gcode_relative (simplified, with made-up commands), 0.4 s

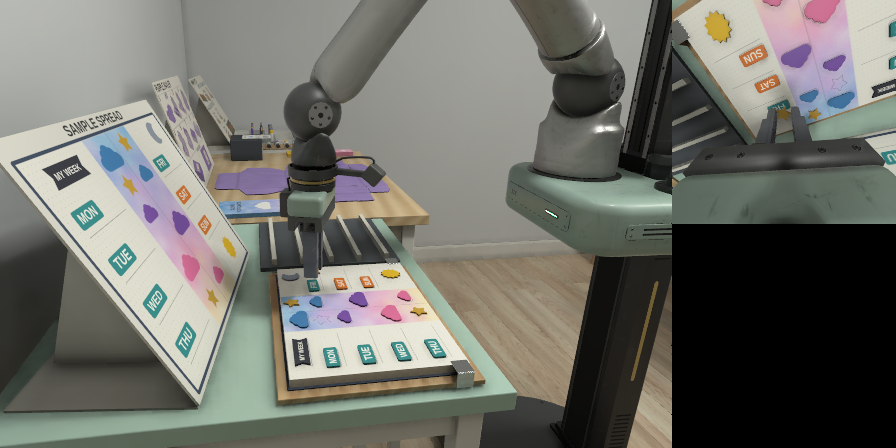R 555 196 61, 0 0 -100, 27 96 0, 21. Base. Camera 602 855 356, -11 -94 -33, -99 12 1

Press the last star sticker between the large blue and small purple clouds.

G91 G1 X-5.4 Y76.3 Z-11.5 A0.0 B0.0 C0.0 S17.0
